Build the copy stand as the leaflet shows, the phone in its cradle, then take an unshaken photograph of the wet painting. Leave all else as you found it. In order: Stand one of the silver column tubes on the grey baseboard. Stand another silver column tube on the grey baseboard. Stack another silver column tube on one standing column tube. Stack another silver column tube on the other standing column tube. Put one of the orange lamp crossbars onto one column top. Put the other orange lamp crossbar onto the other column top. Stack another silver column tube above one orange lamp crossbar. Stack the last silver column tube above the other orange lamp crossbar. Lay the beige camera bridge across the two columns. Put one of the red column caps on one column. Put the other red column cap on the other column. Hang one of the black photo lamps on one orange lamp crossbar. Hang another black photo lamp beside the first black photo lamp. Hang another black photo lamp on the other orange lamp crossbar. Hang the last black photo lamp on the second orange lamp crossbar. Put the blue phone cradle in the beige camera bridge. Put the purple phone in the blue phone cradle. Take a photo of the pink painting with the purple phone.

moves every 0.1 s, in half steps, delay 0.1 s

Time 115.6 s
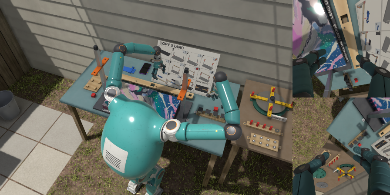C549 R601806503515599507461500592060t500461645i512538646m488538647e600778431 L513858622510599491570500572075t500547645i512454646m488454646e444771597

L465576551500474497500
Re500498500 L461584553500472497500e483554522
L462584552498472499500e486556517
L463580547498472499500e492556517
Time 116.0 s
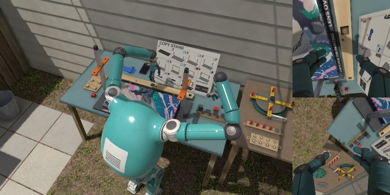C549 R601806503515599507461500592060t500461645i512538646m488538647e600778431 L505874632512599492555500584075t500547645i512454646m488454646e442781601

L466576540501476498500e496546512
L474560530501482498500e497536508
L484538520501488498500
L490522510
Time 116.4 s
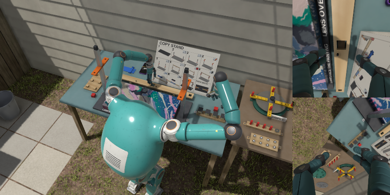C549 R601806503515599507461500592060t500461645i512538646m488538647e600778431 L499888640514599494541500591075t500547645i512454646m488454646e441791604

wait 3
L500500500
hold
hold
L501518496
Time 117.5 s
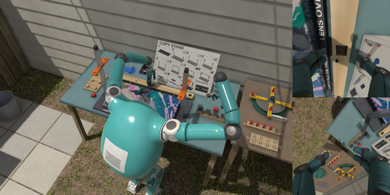C549 R601806503515599506461500592060t500461645i512538646m488538647e600778431 L498897640514599493539501592075t500547645i512454646m488454646e442797604

L498536499
L500518500
hold
L500500500
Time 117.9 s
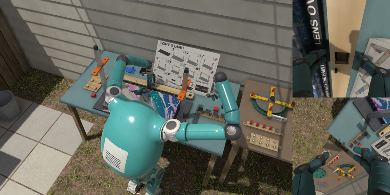C549 R601806503515599506461500592060t500461645i512538646m488538647e600778431 L498904640513599494539500592075t500547645i512454646m488454646e444802605

hold
Lt500495500i500505500m500505500
Lt500494500
Li500505500m500505500
Lt500495500i500505500m500505500
Lt500495500i500505500m500505500
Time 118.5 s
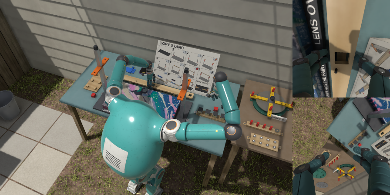C549 R601806503515599506461500592060t500461645i512538646m488538647e600778431 L498905640513599494539500592066t500542645i512459646m488458646e444802605

Lt500495500i500505500m500505500
Lt500500501i500505500m500505500
Lt500501500i500505500m500505500
Li500505500m500505500
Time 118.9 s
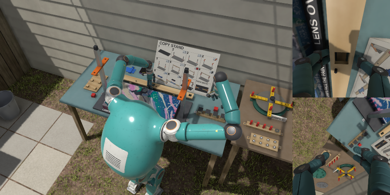C549 R601806503515599506461500592060t500461645i512538646m488538647e600778431 L498904640513599494539500592058t500538645i512464646m488464646e444802605

Li500505500m500505500
Lt500499500i500501500m500501500
Lt500487498i500507499m500507499
Lt500476495i500515497m500515497
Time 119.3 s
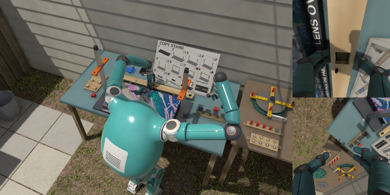C549 R601806503515599506461500592060t500461645i512538646m488538647e600778431 L498904640513599494539500592056t500540645i512467647m488467647e444802605

Lt500469491i500521494m500521494
L500496500t500472492i500522494
L501476498t500471492i500524494m500524494
L502450497
L509422492500502500500m500523494
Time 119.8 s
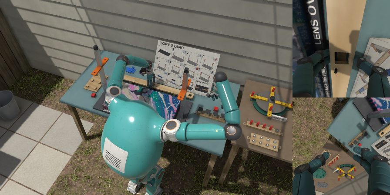C549 R601806503515599506461500592060t500461645i512538646m488538647e600778431 L498904640513599494539500592052t500537645i512468646m488468646e444801605

L515404484498504499500i500523494
L522394479498506499500
L524394476500506500500
L527394475500506500500e495436483
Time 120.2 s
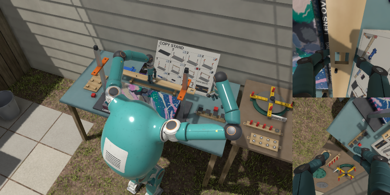C549 R601806503515599506461500592060t500461645i512538646m488538647e600778431 L501884637514599493542500591052t500537645i512468646m488468646e440789603

L526396477498506499500e497442485
L527396478498506499500e496450482
L527396478498506499500e502456484
L530396478500506500500
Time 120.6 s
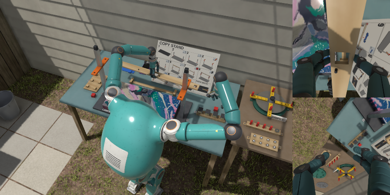C549 R601806503515599506461500592060t500461645i512538646m488538647e600778431 L507862632514599493546500589052t500537645i512468646m488468646e439777600

L530392481500506500500
L529396479500506500500
L529398479498504499500
L526400480498504499500
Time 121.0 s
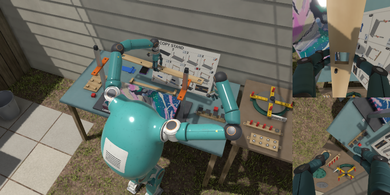C549 R601806503515599506461500592060t500461645i512538646m488538647e601778431 L513840628514599492550500587052t500537645i512468646m488468646e441769596

L525406481500504500500e523464477
L519418482500504500500
L516426482500504500500
L512426481
